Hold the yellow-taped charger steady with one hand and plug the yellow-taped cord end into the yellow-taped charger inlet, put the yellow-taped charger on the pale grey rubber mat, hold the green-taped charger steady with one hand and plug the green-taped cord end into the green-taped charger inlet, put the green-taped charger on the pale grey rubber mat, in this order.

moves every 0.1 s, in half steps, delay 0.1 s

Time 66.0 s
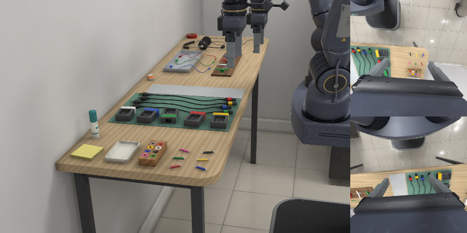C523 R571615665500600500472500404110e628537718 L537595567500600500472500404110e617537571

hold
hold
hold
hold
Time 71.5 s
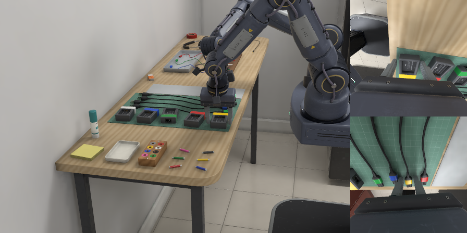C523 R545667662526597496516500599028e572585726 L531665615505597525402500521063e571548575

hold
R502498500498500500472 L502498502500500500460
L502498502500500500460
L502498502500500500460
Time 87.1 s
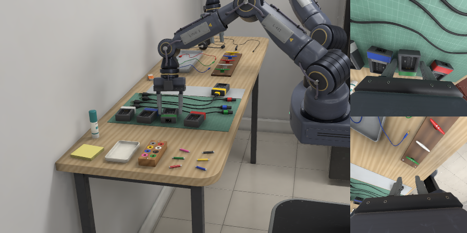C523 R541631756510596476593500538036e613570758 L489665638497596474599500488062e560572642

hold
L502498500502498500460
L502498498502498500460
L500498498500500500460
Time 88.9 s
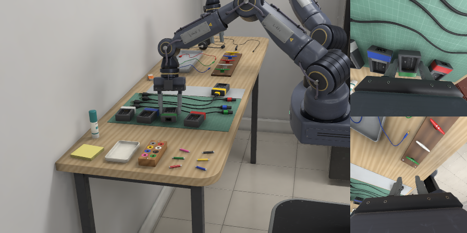C523 R541631755510596475593500538036e613570758 L489662638497597474599500489054e561569641

R499508443500486502500 L510448490500512500500
R496516411500478502500 L522468479500526500500
R496522387502470500500e475504489 L540482464500548500500
R496524378502468500500 L556492452500568500500
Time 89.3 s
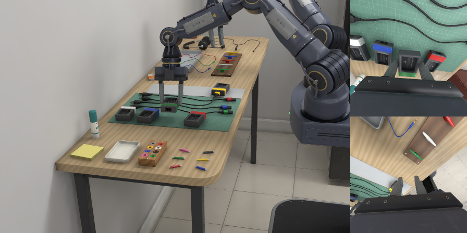C523 R541634745512597477589501546032e612568756 L491654636494597475598500479054e565563639

R497524374500468500500 L567496446500580500500
R498524376500468500500 L572496443500584498500
R496524378500468500500 L572496443500584498500
R494524377498468500500 L572496443500586500500
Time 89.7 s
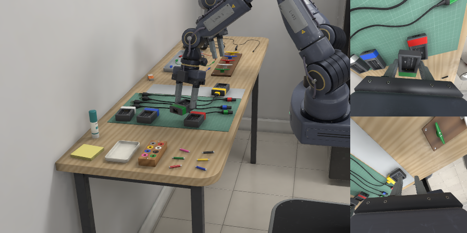C523 R540640716518597482573500568032e601570750 L506652624480597483566500425054e578544619

R496524380498470500500 L573496445500584500500
R496526378500468500500 L573496445498586498500
R496526376500468500500e428528445 L573496447498586498500
R494524379500468502500e431530438 L567498450500586500500
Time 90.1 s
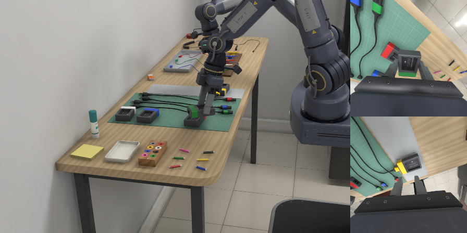C523 R539646689522597486555499584032e587574740 L521652612474596498508500400054e588537594

R496524378498468502500e433530430 L554498465500586500500
R496524378498468500500e435530419 L536496478500586498500
R494526381500470500500e440532412 L519498494498586498500
R494526381500470500500 L508498500500586500500
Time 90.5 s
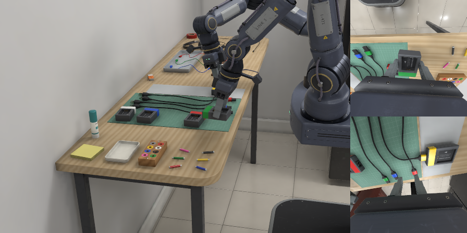C523 R537651664525596491534500594032e573581723 L531652605478597514448500415054e594538578

R496522397498472500500 L505498503500582500500
R497516423498478502500 L505498503500572500500
R499508455498488502500 L507498505500548500500
R502502477 L505498503500528502500
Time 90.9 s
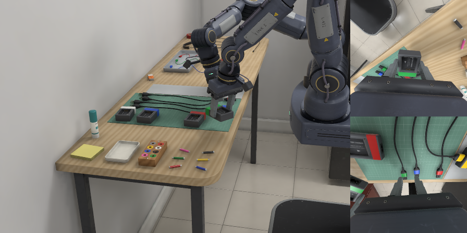C523 R536656643526597496515500599032e566585707 L531652606489597523410500455054e591539576

hold
R502498500500500500500
L502498502500500500500
hold
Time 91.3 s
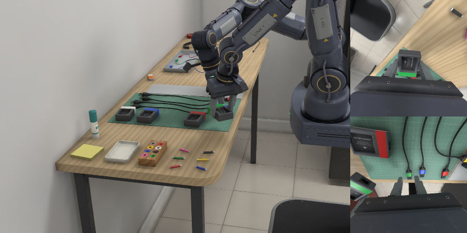C523 R536656642526597496515500599032e566586707 L532652606490596524407500462054e591539575

hold
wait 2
R503498505 L503498504
hold
L503498504
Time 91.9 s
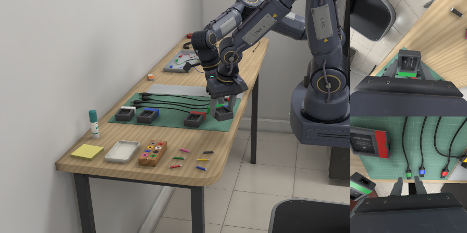C523 R536656642526597496515500599032e566585707 L532652606490596524407500462054e591539575

R502500502
hold
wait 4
R508512500
R512530500
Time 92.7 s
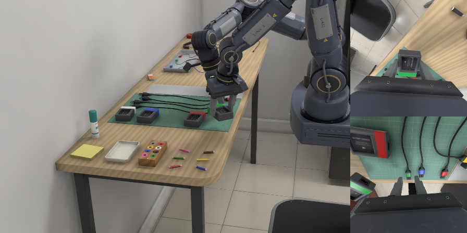C523 R536656642526597496515500599032e566586707 L532652606490596524407500462054e591539576

R512544500
R512550500
R510536500
R504514501
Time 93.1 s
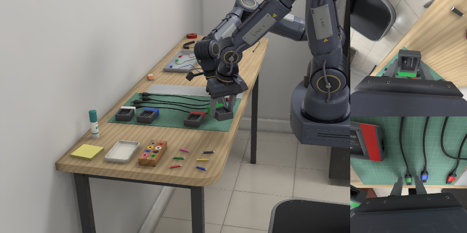C523 R539666642526596496515500599032e565589708 L532652606490596524407500462054e591539576

R502504502
hold
hold
R502498502500500500468
hold
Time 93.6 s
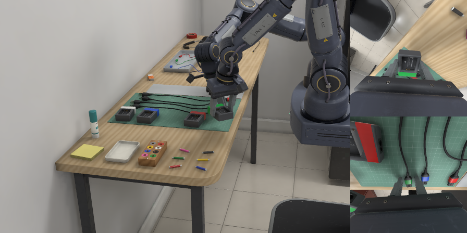C523 R539667642526596496515500599032e565590708 L532652606490596524407500462054e591539576

hold
hold
hold
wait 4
R500486502500502502500 L503498505
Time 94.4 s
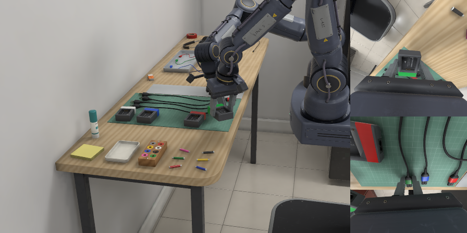C523 R539667642526596496515500599019e565590708 L532652606490596524407500462054e591539575

R501472504500506502500 L507498513
R498454511498520500500 L510498531
R493448518498536498500e516476529 L513498544
R487456527500552500500e518478539 L517498556
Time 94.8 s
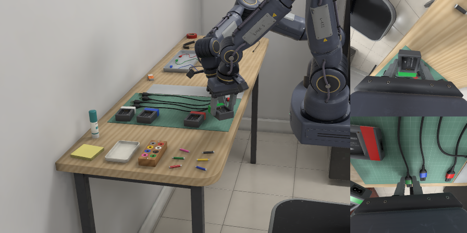C523 R538660644525597493525500597019e567585711 L533652610490596524407500462054e590539577

R486472533500564500500 L518496562
R485482536500570500500 L519496564
R485486536500570500500 L519498564
R484484534500568500500 L518498560
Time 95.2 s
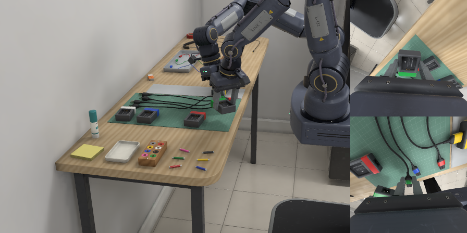C523 R534655650519597483567500574019e572579720 L536652623490597524407500462054e588538581

R484486532500562500500 L517498554
R489488525500550500500 L513498544
R493492518500532500500 L510498529
R498494509500516500500 L505498515
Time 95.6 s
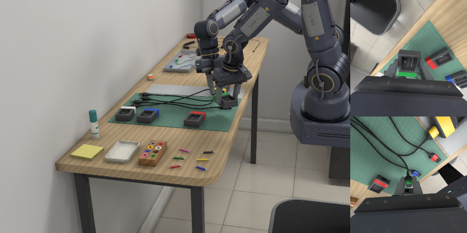C523 R531652656511597477590500544019e577575724 L539652633490597524407500462054e587538585

hold
hold
R502500500500500500500
hold
hold
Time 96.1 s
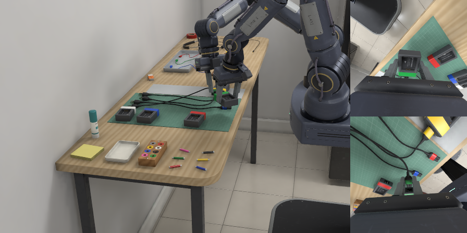C523 R531652657510596476593500538019e578574725 L539652635490596524407500462054e587538586

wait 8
R503498495
R502498491
R505498487
R507498484
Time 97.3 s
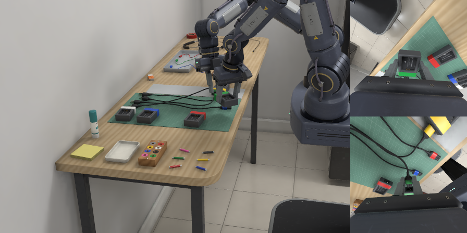C523 R531652655510597476593500538019e577574724 L539652635490596524407500462054e587538585

R507498482
R505498487
R506498491 L502498502
R507498493
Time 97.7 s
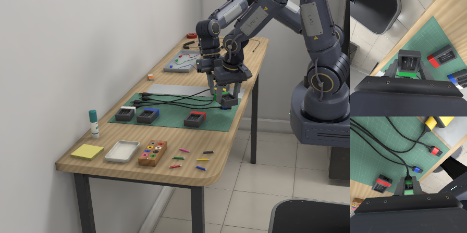C523 R532652652510597476593500538019e577573722 L539652635490596524407500462054e587538586

R503498495498500500500
hold
L501500504
hold
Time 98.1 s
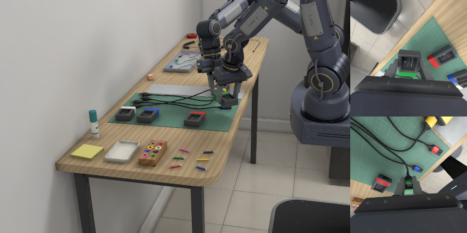C523 R532652652510596476593500538019e577574722 L539652635490596524408500462054e587538586

hold
R503498495
R504498491 L501498504
R507498486 L501498506502502502500
R509496482496500499500 L500500510
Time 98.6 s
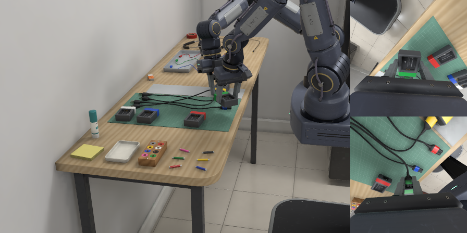C523 R532652651510597476593500538019e576573722 L539652635490597524408500462054e586538586

R509498482 L498500511504500501500
R510496478 L496498513
R512496477494500499500 L497498515
R512494477 L497498515505502503500
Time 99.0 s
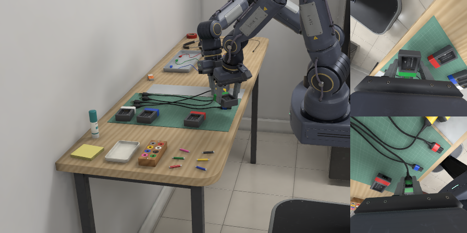C523 R533652650510597476593500537019e576573721 L539652635490596524408500462054e586538586

hold
R508494480
R507494482 L496498513
R505494485 L498496511
R504494491496500499500 L501496506500502502500
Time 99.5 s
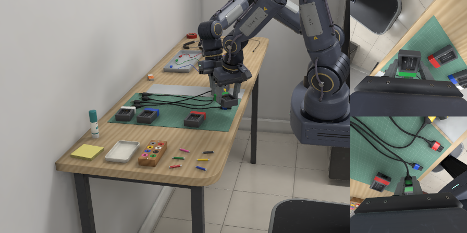C523 R533652649510597476593500537019e576573721 L539652635490596525407500462054e586538586

R504496497498500500500 L504496501
R502496500 L504498499500500500500
R500498502500500500500 L504498497
R499498504
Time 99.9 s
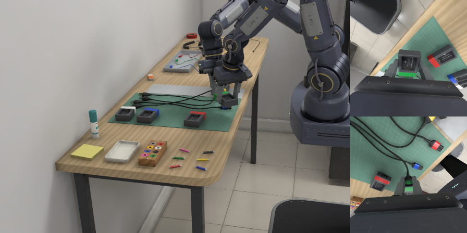C523 R533652649510596475593500538019e576573721 L539652635490596524408500462054e587538585

hold
hold
R500498502502500502515
R500498502500500502517 L504500499
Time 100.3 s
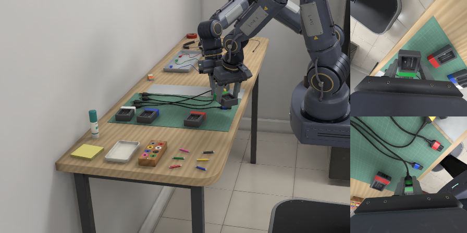C523 R533652649510596476593500538019e576573721 L539652635490596524408500462054e587538585

R500498502500500500500
R500498502
hold
hold
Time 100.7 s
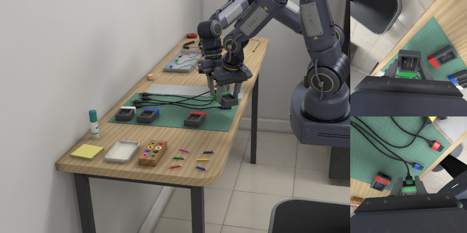C523 R533652649510596476593500538036e576573721 L540652635490597524407500462054e587538586

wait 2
R502490502
R501480506
R499462515
R499448527e518488519
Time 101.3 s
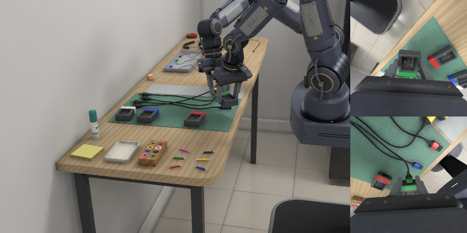C523 R533649650510597476593500538036e578571722 L539652635490597524407500462054e587538586

R501450555 L507498503500490500500
R505464585 L511498506500474500500
R510476610 L519498513500452500500
R515484626 L524498518500434502500
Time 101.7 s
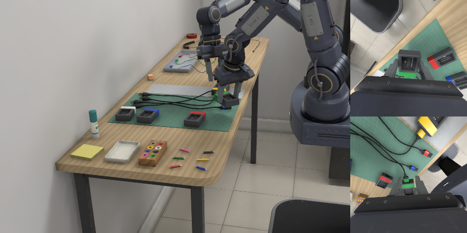C523 R533640664510597476593500538036e586568732 L541652635487597523414500450054e589537588

R516488631 L526498525500424502500e535484562
R514488632 L521498535500420500500
R513486634e556500556 L511498555500418500500
R513486634 L499500576500416500500
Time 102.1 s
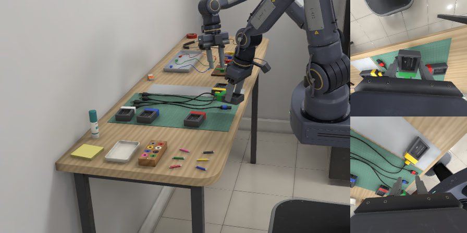C523 R536637692510596475593500538036e599566745 L545652642477597512454500411054e597535605

R514488632 L488502592500418500500
R514488630 L480504602502418500500
R514486632 L473504607502416502500
R514486632 L466504607502418502500
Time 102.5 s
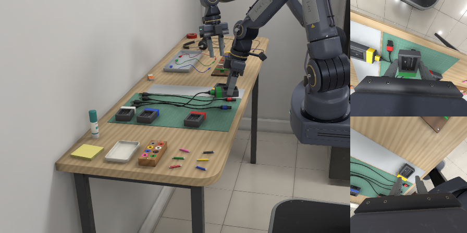C523 R538635721510596475593500538036e609566753 L542653662474597496515500401054e602542635

R514486630 L462504604502418502500
R512488620e513522524 L457504598502418502500
R509490598 L450504598502418502500
R508492570 L446502597502422502500
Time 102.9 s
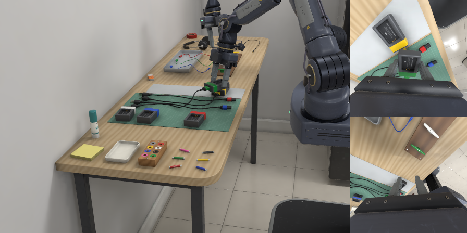C523 R541632749510596475593500538036e613570758 L533654685481596482569500428054e598560658

R505494536 L452502585502438500500
R502498512 L460504573502456500500
L473510550502476502500
L486516529500490502500
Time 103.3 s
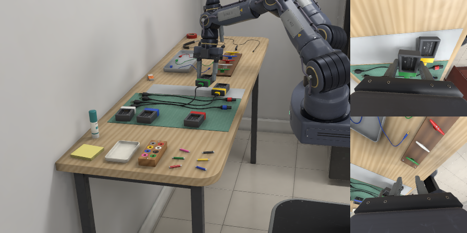C523 R541632756510596476593500538036e613571758 L524655702490596476592500462054e586579667

L494524511
L498530502
L500530498
L502528498
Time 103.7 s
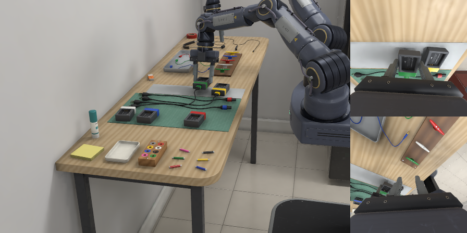C523 R542632756510596476593500538036e613570758 L522661705490596475593500464054e584584669

L502518498
L502506498
hold
L501500496
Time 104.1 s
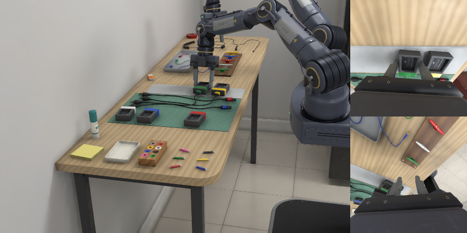C523 R541632756510596476593500538036e613570758 L522665705490596475593500464054e584585669

hold
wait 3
R501496496
hold
hold
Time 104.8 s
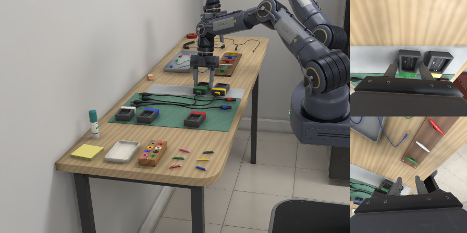C523 R541631756510596476593500538036e613570758 L522665705490596475593500464054e584585669

hold
L500498498500500500515
L500498498500500500512
hold
hold
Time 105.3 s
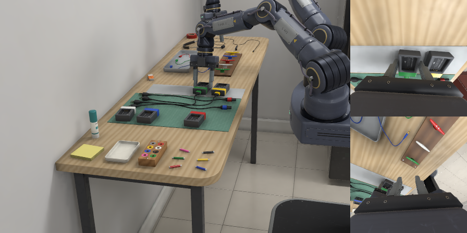C523 R541631756510596476593500538036e613570758 L522665705491596475593500464054e583585669

hold
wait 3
L503500493
hold
hold
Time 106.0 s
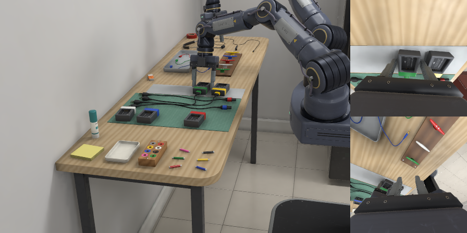C523 R541631756510596476593500538036e613570758 L522665705491596475593500464066e584585669

hold
L500486498
L502470498
L505444493
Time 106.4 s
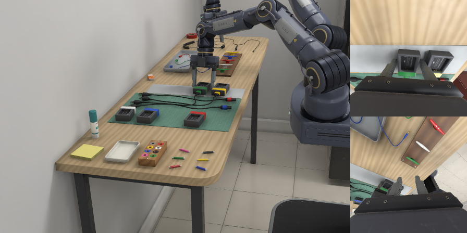C523 R541631756510596476593500538036e613570758 L522664705491596475593500464066e584584669

L513424485
L525422471
L533434459
L527454464
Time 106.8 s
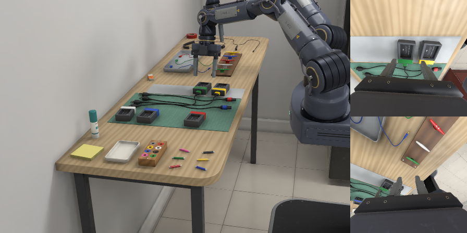C523 R541631756510596476593500538036e613570758 L526649700490597476593500464066e590571664

L520472476
L509486486
hold
hold
